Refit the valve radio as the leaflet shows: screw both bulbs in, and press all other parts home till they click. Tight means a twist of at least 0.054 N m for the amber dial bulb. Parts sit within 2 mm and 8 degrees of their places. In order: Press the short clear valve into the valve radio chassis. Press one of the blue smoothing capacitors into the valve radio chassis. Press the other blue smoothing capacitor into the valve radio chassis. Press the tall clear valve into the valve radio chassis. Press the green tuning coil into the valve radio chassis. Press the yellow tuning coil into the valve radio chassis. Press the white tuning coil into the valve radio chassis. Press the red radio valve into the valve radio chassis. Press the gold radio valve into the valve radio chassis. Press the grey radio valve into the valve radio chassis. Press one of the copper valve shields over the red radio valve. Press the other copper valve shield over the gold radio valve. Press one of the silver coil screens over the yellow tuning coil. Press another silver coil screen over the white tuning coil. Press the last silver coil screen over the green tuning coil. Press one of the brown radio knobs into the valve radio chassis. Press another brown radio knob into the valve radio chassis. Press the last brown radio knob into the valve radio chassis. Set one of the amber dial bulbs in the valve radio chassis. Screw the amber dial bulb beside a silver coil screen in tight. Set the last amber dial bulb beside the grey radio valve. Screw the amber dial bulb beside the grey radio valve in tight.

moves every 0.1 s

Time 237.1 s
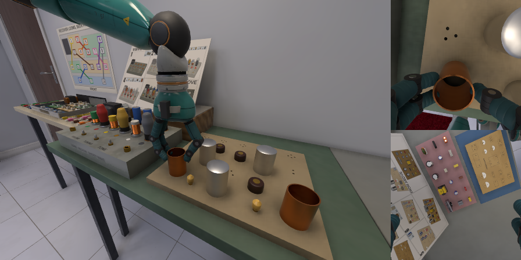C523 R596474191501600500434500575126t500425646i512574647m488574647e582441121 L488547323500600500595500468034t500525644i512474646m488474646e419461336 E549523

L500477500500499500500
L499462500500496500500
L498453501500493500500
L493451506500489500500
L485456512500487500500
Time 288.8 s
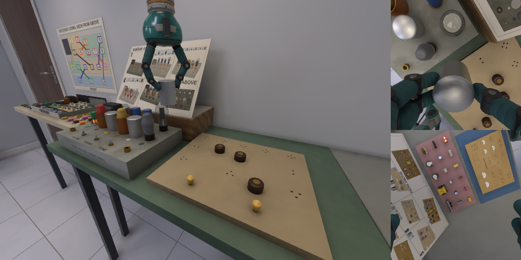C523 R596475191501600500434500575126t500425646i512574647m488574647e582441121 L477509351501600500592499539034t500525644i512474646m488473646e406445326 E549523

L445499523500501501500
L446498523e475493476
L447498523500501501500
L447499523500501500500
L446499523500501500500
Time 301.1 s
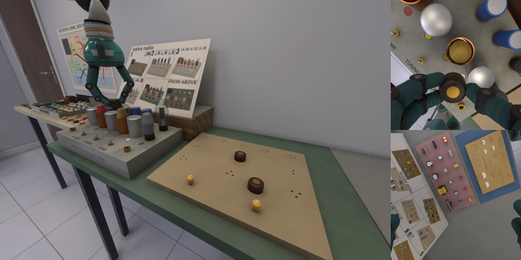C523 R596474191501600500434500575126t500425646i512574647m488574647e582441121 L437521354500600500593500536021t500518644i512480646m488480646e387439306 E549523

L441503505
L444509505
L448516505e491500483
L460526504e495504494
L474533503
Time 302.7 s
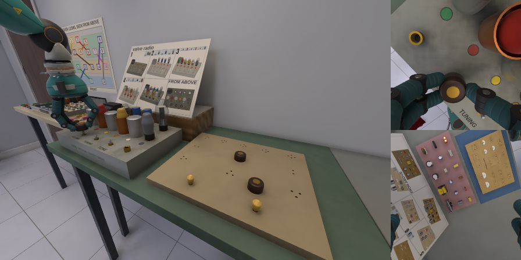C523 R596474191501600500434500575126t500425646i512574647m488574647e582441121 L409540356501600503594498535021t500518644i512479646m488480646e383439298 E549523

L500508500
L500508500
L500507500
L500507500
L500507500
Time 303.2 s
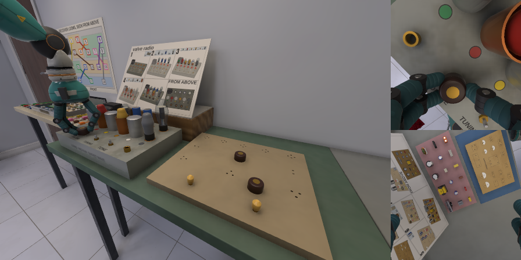C523 R596475191501600500434500575126t500425646i512574647m488574647e582441121 L409544356501600504593498535021t500518643i512479646m488480645e383439300 E549523

L500509500
L500511500500500500500
L500511500
L500511500
L500510500
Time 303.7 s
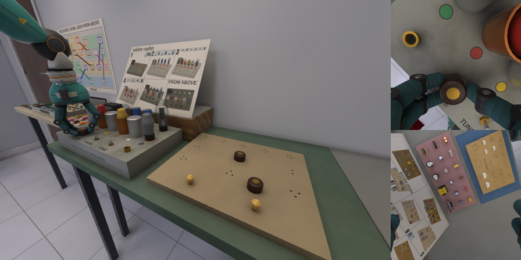C523 R596475191501600500434500575126t500425646i512574647m488574647e581441122 L408545357501600504593498536021t500518643i512480645m488480645e384439301 E549523

L500508500
L501505500
L501503500
hold
hold
hold
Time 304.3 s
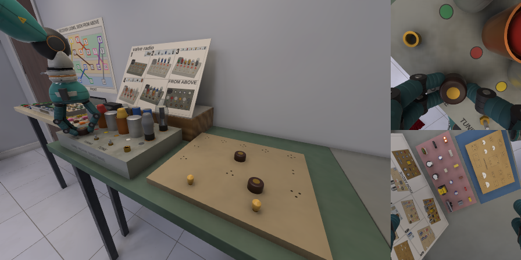C523 R596475191501600500434500575126t500425646i512574647m488574647e582441121 L408545356500600504593498536021t500518644i512480645m488480645e384439301 E549523

L500500500e497503498
L500497500
hold
hold
hold
Lt500485494i500513496m500512496
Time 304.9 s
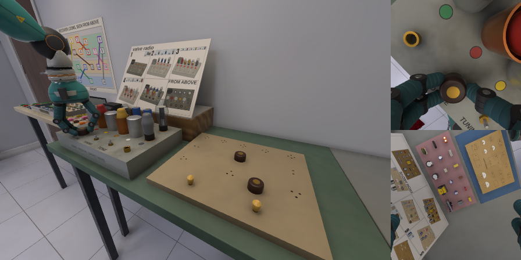C523 R596475191501600500434500575126t500425646i512574647m488574647e582441121 L408544356501600504593498536021t500518644i512480646m488480646e383440300 E549523

L500499500t500499500i500501500m500501500
Lt500501500i500499500m500499500
Lt500502500i500497500m500497500
L500499500t500503500i500497500m500497500
L500497500i500497500m500497500
L500490499m500497500
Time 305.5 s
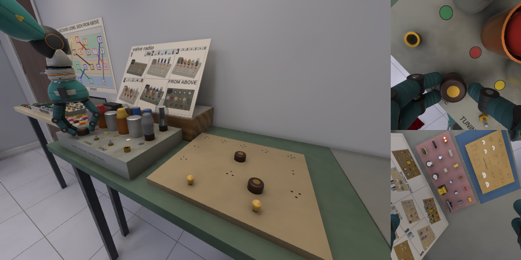C523 R596475191501600500434500575126t500425646i512574647m488574647e582441121 L408543356501600504593497535030t500523645i512476646m488476646e383440299 E549523

L501482499t500503500i500498500
L506471499t500504500i500498500m500498500
L513464498t500505500i500498500m500498500
L528467495i500498500e498498493
L541474493t500503501
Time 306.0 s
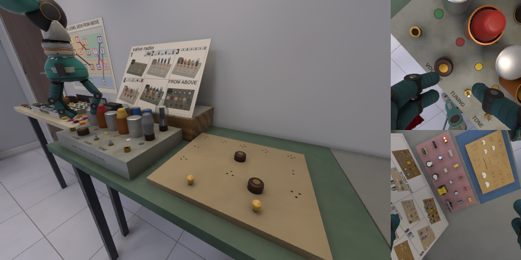C523 R596475191501600500434500575126t500425646i512574647m488574647e582441121 L413530355501600504593497536037t500527645i512473646m488473646e381437294 E549523

L550484492499500500500
L556492491
L558497491499500500500m500499500
L558498490
L559498490
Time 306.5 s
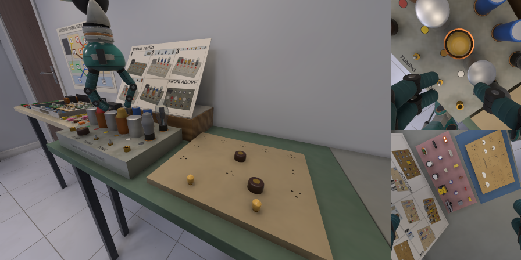C523 R596474191501600500434500575126t500425646i512574647m488574647e582441121 L446523350501600503593498536040t500529646i512472646m488472646e388439307 E549523

L558498490499500500500
L558499490
L558499491
L558498491
L558498491e545515532
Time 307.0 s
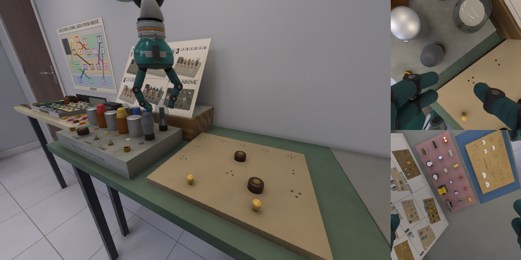C523 R596474191501600500434500575126t500425646i512574647m488574647e582441121 L478522345500600502593499536040t500529646i512472646m488472646e406447327 E549523

L559499490499500500500e550512529
L558499490e552511524
L557499490e553511519
L558500490e555511515
L554506491e553511510
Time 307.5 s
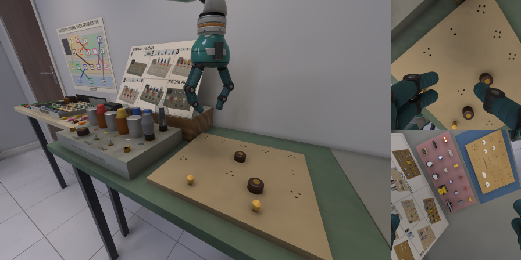C523 R596475191501600500434501575126t500425646i512574647m488574647e582441121 L507521340500600501593500536040t500529646i512472646m488472646e436453340 E549523

L550515492499500500500e550513506
L540523494
L528534495
L516543498
L506544500
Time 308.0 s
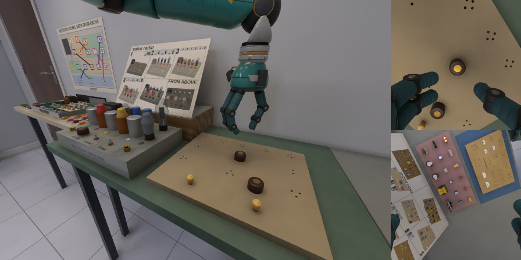C523 R596474191501600500434500575126t500425646i512574647m488574647e582441121 L529536337499600500593501536040t500529646i512472646m488472646e456463341 E549523

L501536500
L500523500
L500512500
hold
hold
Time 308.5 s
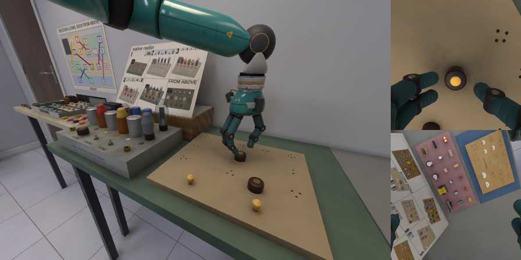C523 R596474191501600500434500575126t500425646i512574647m488574647e582441121 L530548337500600500593500536040t500529646i512472646m488472646e458469341 E549523

hold
L500503500
L501507500t500497500i500502500m500503500
L501512500t500494499i500504500
L501513500t500497500i500502500
L500512501t500495499i500503500m500503500
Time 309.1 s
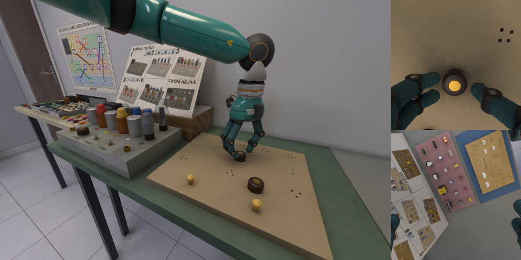C523 R596474191501600500434500575126t500425646i512574647m488574647e582441121 L530552337500600500593500536034t500525645i512475646m488474646e459471341 E549523

L500509501t500487496i500510498m500510498
L500505500t500498500i500502500m500501500
Lt500503501i500499501m500500501
Lt500499500i500502500m500502500
Lt500484494i500513496m500513496
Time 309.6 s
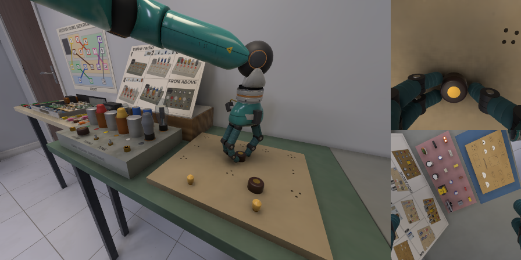C523 R596474191501600500434500575126t500425646i512574647m488574647e582441121 L530555337500600500593500536027t500522645i512478646m488478646e459472341 E549523

Lt500472487i500522492m500522492
Lt500470485i500524490m500524490
Lt500471485i500524490m500524490
hold
hold
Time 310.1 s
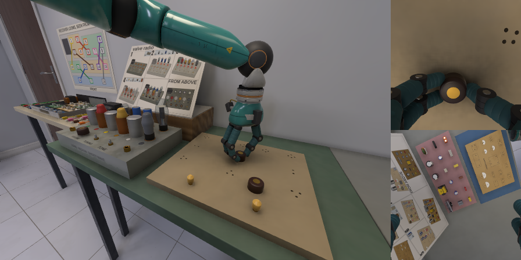C523 R596474191501600500434500575126t500425646i512574647m488574647e582441121 L530555337500600500593500536021t500519644i512480646m488480645e459472341 E549523

L500489500
L499477500
L495464501
L489456501e484474501
L478457502e474473500
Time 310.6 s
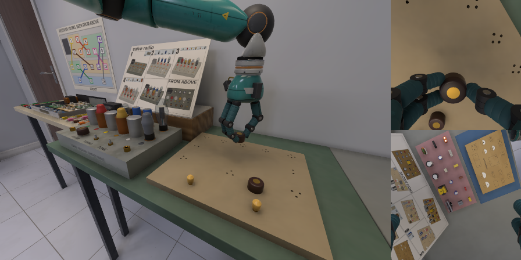C523 R596474191501600500434500575126t500425646i512574647m488574647e582441121 L527538337500600501593499536021t500518644i512480646m488480645e455464342 E549523

L466464504e463477499
L455474505e455481497
L448482505e448483493
L444487506
L443489507
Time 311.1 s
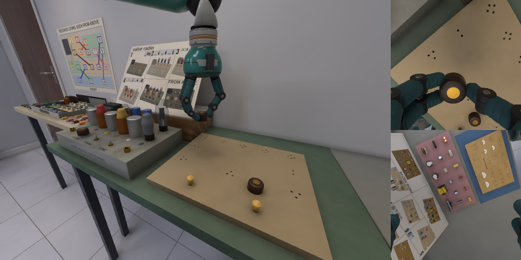C523 R596475191501600500434500575126t500425646i512574647m488574647e581441121 L500526340500600501593499536021t500518644i512480646m488480645e429454338 E549523

L443492506
L443490506
L444490506
L444491506
L444491506
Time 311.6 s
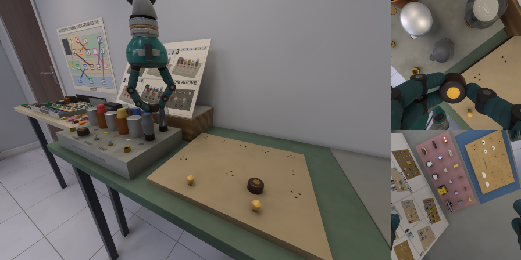C523 R596475191501600500434500575126t500425646i512574647m488574647e582441121 L471521343500600500593499536021t500518644i512480646m488480645e401445323 E549523

L443491506
L443491507e467489459
L444491507e471493460
L445496506
L446502506
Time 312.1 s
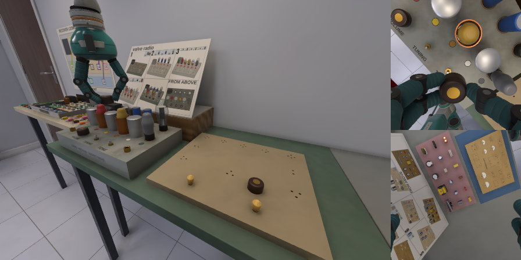C523 R596474191501600500434500575126t500425646i512574647m488574647e582441121 L437517346501600500593499536021t500518644i512480646m488480645e384438300 E549523

L455514505
L467525504
L480535503
L490539502e504505511
L497533501e504506513
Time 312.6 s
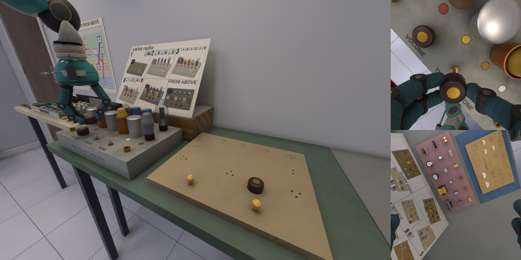C523 R596474191501600500434500575126t500425646i512574647m488574647e582441121 L424533348500600500593500536021t500518644i512480646m488480645e382437296 E549523

L500522500
L500511500
hold
hold
hold
L500502500500500499500
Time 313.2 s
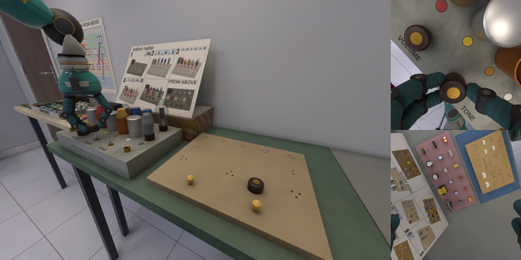C523 R596475191501600500434500575126t500425646i512574647m488574647e582441121 L424538348500600500593500536021t500518644i512480646m488480645e383438299 E549523

L500505500501500498500
L500507500501500498500
L500507500500500498500
L500508500
L500508500
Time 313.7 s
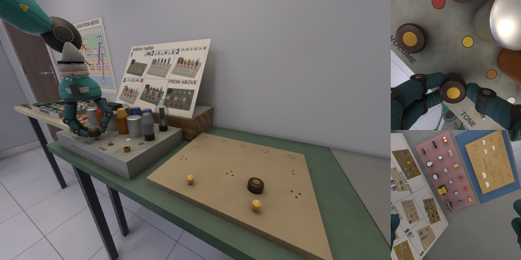C523 R596475191501600500434500575126t500425646i512574647m488574647e582441121 L424542348503600501593497536021t500518644i512480646m488480645e384439300 E549523

L500507500
L500507499
L500507500
L500507500
L500509500
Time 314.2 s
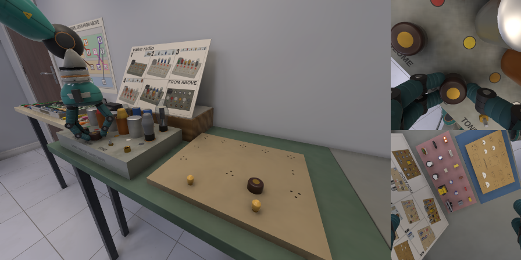C523 R596475191501600500434500575126t500425646i512574647m488574647e581441121 L424545348503600501593497536021t500518644i512480645m488480645e385439302 E549523

L500510500
L500510500
L501510500
L501509500
L500507500
L500505500
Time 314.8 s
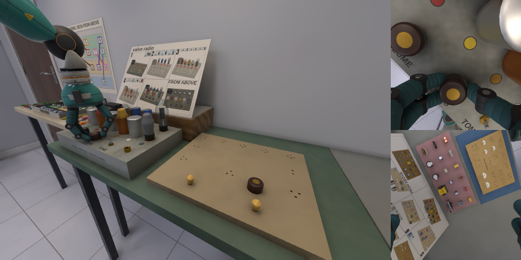C523 R596475191501600500434500575126t500425646i512574647m488574647e582441122 L424545348503600501593497536021t500518643i512480645m488480645e385439303 E549523

L500503500
hold
L501503500
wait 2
L500500500
L500498500
L500498500
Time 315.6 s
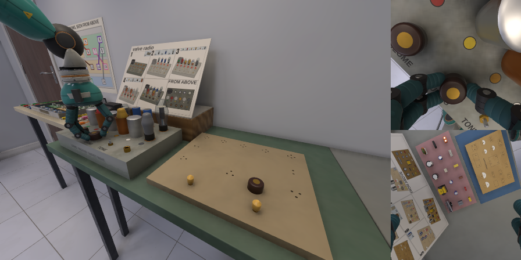C523 R596474191501600500434500575126t500425646i512574647m488574647e582441121 L424545348503600501593497536021t500518643i512480645m488480645e385439302 E549523

hold
hold
Lt500485494i500512496m500512496
Lt500499500i500501500m500501500
Lt500501500i500499500m500499500
Lt500502500i500497500m500497500
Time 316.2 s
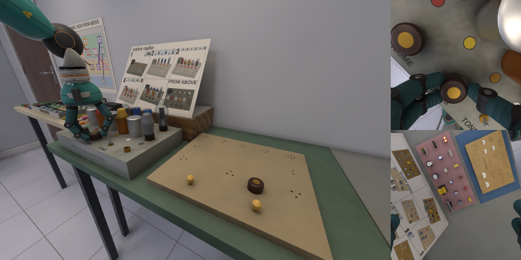C523 R596475191501600500434500575126t500425646i512574647m488574647e582441121 L424544348503600501593497536026t500521644i512478646m488478645e385439302 E549523

L500499499t500503499i500497500m500496500
L500497499m500497500
L500490500i500498500
L502482499t500503501i500497500m500498500e494500489
L510474496t500504501i500497500m500498500e493500488
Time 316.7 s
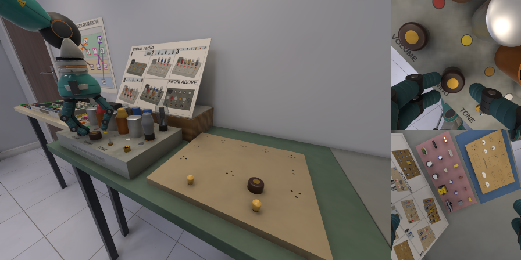C523 R596474191501600500434500575126t500425646i512574647m488574647e582441121 L425538347503600501593497536033t500524644i512475646m488475646e383438299 E549523

L520471493t500505502i500497501m500497501
L536479487
L550491482
L557501480500500501500
L558506479t500501500
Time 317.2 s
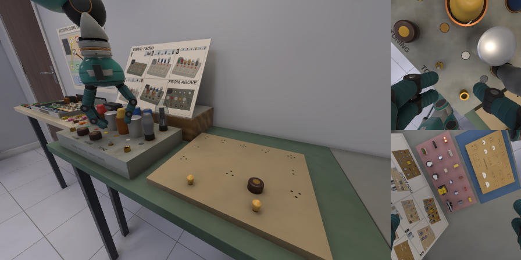C523 R596475191501600500434500575126t500425646i512574647m488574647e582441121 L449532339502600501593498536039t500529646i512472647m488472646e387439305 E549523

L558508478
L557508479499500500500
L557508479
L557508479
L557508479500500500500e554520538
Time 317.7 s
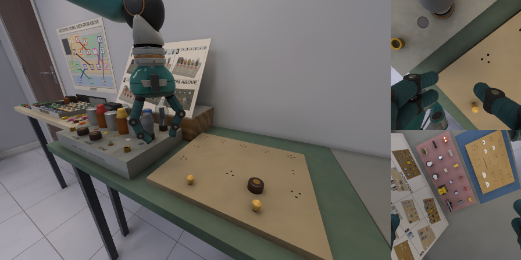C523 R596475191501600500434501575126t500425646i512574647m488574647e582441121 L481536327502600500593498536040t500529646i512472647m488472646e407449328 E549523

L558508479500500501500e562518533
L557507480
L557509478
L557508479
L556509479500500500500
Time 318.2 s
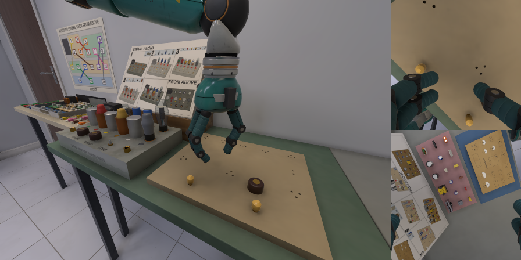C523 R596475191501600500434501575126t500425646i512574647m488574647e582441121 L513541316500600501593500536040t500529646i512472647m488472646e442459341 E549523

L553511480e560514500
L546513483
L531514488
L515514494
L505509499
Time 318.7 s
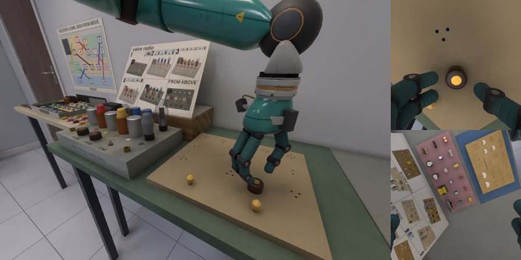C523 R596475191501600500434500575126t500425646i512574647m488574647e582441121 L530548309500600501593500536040t500529646i512472647m488472646e465467340 E549523

L501503500
hold
hold
L500504500
L501508500i500501500
L501512500t500495499i500504499m500503499
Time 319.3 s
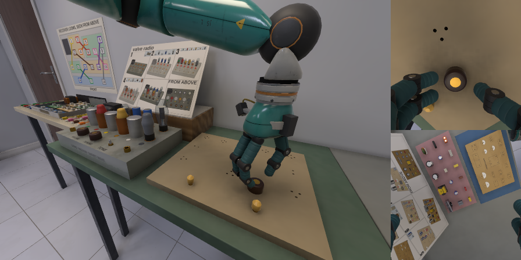C523 R596475191501600500434500575126t500425646i512574647m488574647e582441121 L530550309500600501593500536040t500529646i512472647m488472646e466468340 E549523

L501514500t500496500i500504500m500503500
L501513500t500493498i500505499m500505499
L500510500t500484495i500513497m500513497
L500505500t500497500i500502500m500502500
Lt500503502i500498501m500499501
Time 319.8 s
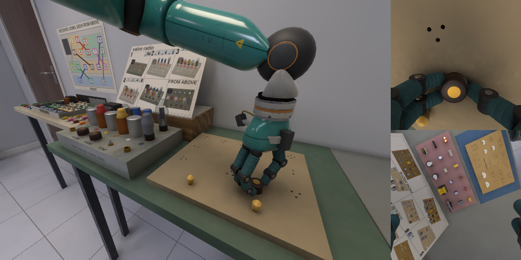C523 R596475191501600500434500575126t500425646i512574647m488574647e582441121 L531555309500600501593500536025t500521644i512479646m488479645e467472340 E549523

Lt500499501i500502500m500501501
Lt500485494i500513496m500512497
Lt500473488i500522492m500521493
Lt500474488i500522492m500521492
Lt500474488i500523491m500521491
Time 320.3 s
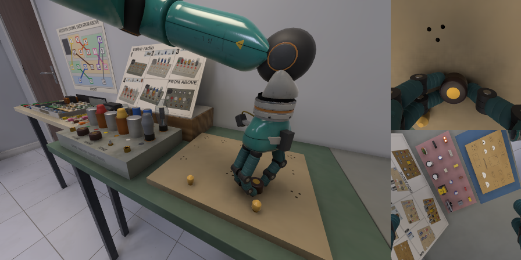C523 R596475191501600500434500575126t500425646i512574647m488574647e582441121 L531556309500600501593500536022t500519644i512480646m488480646e467472340 E549523

Lm500522491
Lt500474487i500523491
Lt500473487i500524491
Lt500473486i500524490m500523490
L499498500t500472486i500525490m500524490
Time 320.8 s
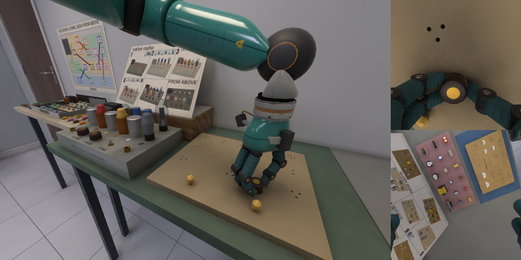C523 R596475191501600500434500575126t500425646i512574647m488574647e582441121 L531555309500600501593500536021t500519644i512480646m488481646e467472340 E549523

L497490501t500472485
L493482503
L478478508
L462478512
L452482516e448478504
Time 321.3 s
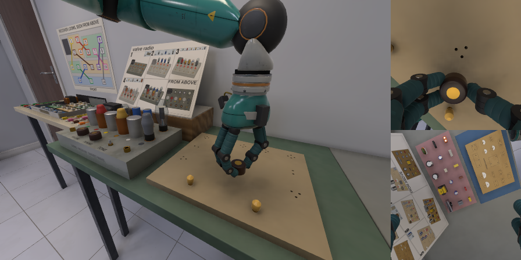C523 R596475191501600500434500575126t500425646i512574647m488574647e582441121 L518545313501600501593499536021t500519644i512480646m488481646e456465342 E549523

L448487518
L447490517
L446491518
L447492518
L446492518
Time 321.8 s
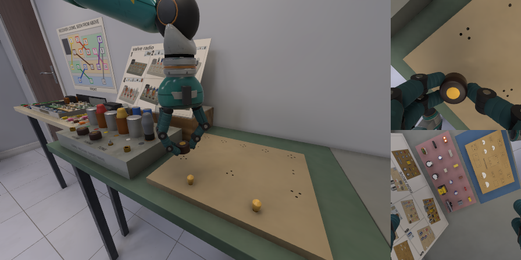C523 R596474191501600500434500575126t500425646i512574647m488574647e582441121 L489540323501600501593499536021t500519644i512480646m488481646e423455337 E549523

L446492518
L446492518
L447492518
L447492518
L446493518500500501500e465484461
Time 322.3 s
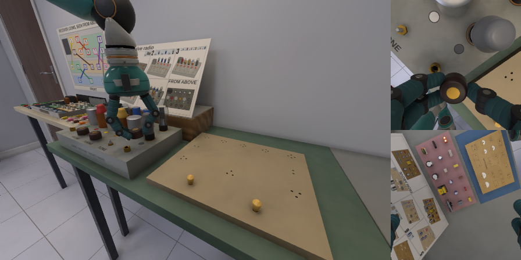C523 R596474191501600500434500575126t500425646i512574647m488574647e582441121 L459535333500600500593499536021t500519644i512480646m488481646e396443318 E549523

L447494518e470488463
L455497516
L463502513
L477508508
L490511504
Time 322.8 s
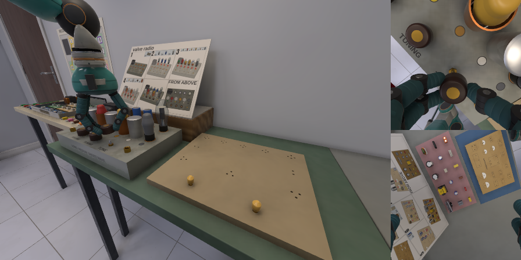C523 R596475191501600500434500575126t500425646i512574647m488574647e581441121 L439537339500600500593500536021t500519644i512480646m488481646e386439304 E549523

L498508501t500473487i500526489
L500503500
hold
hold
L501503500499500502500
L501505500499500503500
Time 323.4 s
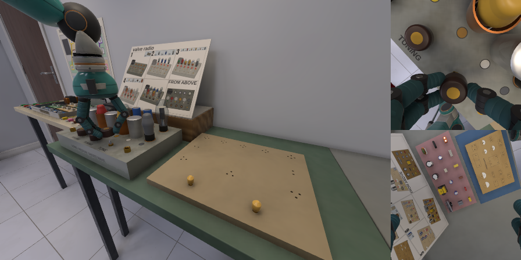C523 R596475191501600500434500575126t500425646i512574647m488574647e581441121 L439539339499600500593501536021t500519644i512480646m488481646e387439305 E549523

L500507500499500503500
L500508500499500503500
L500509500
L500509500
L500508500
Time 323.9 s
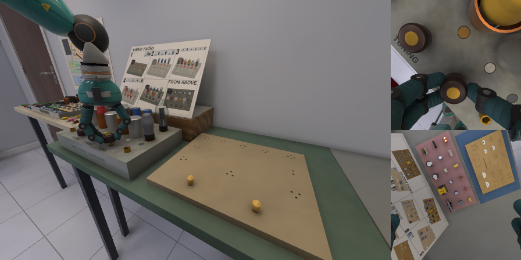C523 R596475191501600500434500575126t500425646i512574647m488574647e581441121 L439543339495600498593505535021t500519644i512480646m488481646e389441309 E549523

L500508500
L500508500
L500507500
L500509500
L500511500
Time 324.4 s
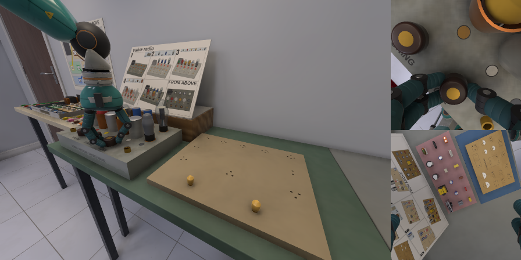C523 R596475191501600500434500575126t500425646i512574647m488574647e581441121 L439545340495600499593505536021t500519644i512480646m488481645e390441311 E549523

L500511500t500471485i500525490
L500511500
L500510500
L499509500
L499506500
L499504500
